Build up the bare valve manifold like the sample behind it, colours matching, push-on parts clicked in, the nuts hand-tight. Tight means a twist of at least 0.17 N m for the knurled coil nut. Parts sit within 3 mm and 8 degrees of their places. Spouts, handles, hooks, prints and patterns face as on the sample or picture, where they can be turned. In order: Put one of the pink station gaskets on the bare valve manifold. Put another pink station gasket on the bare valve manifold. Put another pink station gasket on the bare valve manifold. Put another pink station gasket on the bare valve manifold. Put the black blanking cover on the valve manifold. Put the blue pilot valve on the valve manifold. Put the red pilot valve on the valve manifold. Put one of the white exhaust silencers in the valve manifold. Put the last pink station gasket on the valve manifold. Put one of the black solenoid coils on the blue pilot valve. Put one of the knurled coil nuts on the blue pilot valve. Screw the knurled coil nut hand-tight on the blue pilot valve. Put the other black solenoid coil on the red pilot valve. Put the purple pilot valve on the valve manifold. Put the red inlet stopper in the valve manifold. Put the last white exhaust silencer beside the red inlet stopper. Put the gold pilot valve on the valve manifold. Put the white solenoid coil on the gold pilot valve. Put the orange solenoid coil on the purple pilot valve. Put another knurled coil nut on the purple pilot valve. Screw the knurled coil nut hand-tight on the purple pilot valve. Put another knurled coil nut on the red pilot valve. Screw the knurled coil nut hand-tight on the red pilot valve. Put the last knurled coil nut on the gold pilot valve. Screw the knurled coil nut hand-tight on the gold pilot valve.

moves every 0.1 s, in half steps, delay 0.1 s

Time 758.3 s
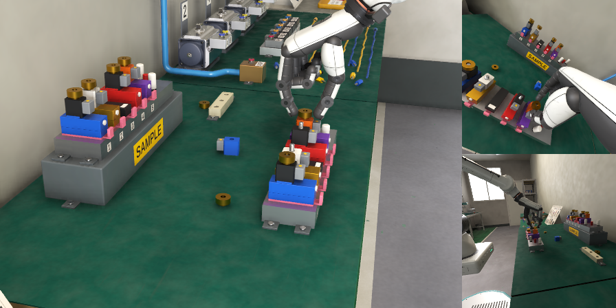C524 R536597522498600498403499524015t521541676i524591678m509563598r486559588l469558579e665495506

Rt484508500i515492500
Rt491509500i508491500
Rt501511500i500490499
Rt508513499i494487497
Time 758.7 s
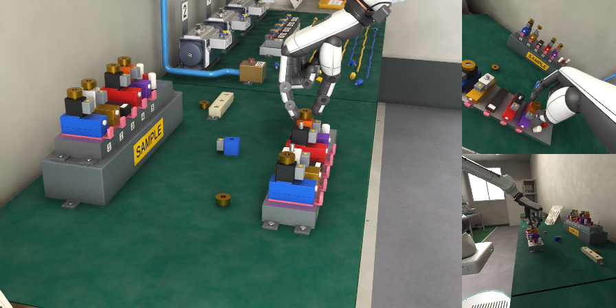C524 R536597522498600498403499524003t504549676i540583678m509563598r486559588l469558579e665495506

Rt510513498i493487496
Rt511508499i495491497
Rt512507499i495492497
Rt513508498i495492496
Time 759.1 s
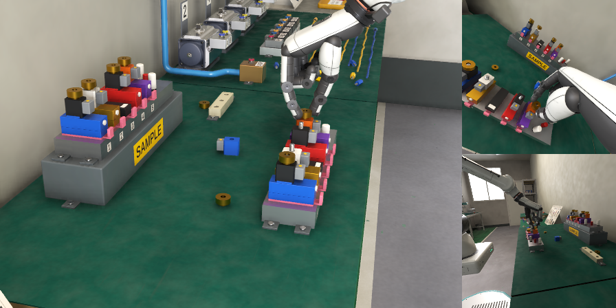C524 R536597522498600498403499524000t507551677i536580678m509563598r486559588l469558579e665495506

Rt513509497i494492496
Rt512510496i493491495
Rt512511496i493490496
Rt512512496i494488496
